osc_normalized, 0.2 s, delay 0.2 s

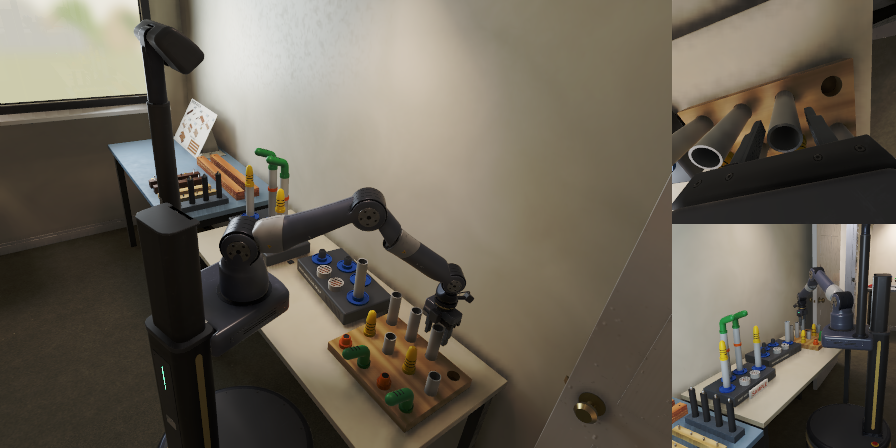R 427 -484 128, -1 1 -100, -25 -97 -1, 59. Base. Camera -616 -822 1085, 70 52 -49, 63 -77 8

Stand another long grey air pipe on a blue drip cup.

[-0.003, -0.003, 0.000, 0.001, 0.000, 0.007, 0.48, 0.000, 0.000, 0.000]
